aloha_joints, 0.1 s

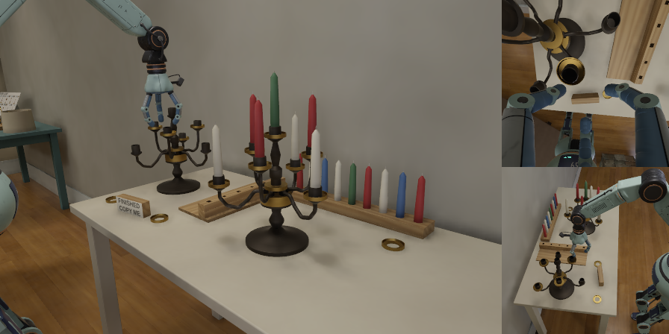R joints 2 33 91 2 49 111, 550 -13 998, 4 2 -100, -40 -91 -3, 66, tips 0 -41 147, 36 21 147, -36 20 146. Torso joints 313. Base. Camera -96 -1118 1172, 66 70 -26, 72 -69 -3
[0.033, 0.571, 1.591, 0.030, 0.861, 1.934, 0.47, 0.000, -0.041, 0.147, 0.036, 0.021, 0.147, -0.036, 0.020, 0.146, 0.313, 0.000, 0.000, 0.000]

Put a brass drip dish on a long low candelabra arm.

[0.101, 0.530, 1.729, 0.039, 0.774, 1.892, 0.47, 0.000, -0.041, 0.147, 0.036, 0.021, 0.147, -0.036, 0.020, 0.146, 0.313, 0.000, 0.000, 0.000]
